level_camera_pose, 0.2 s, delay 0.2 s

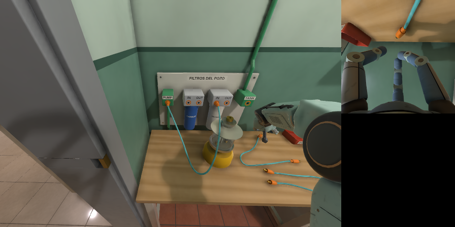R 537 449 503, 52 72 46, -62 -5 78, 20, tips 0 -35 146, 8 3 147, -9 5 147. Base. Camera 523, 0 57 82, 100 0 0
R634612376552572546438495578020t500500500i500500500m500500500 B500500500

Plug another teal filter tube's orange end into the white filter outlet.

R634618376554573542443494582019
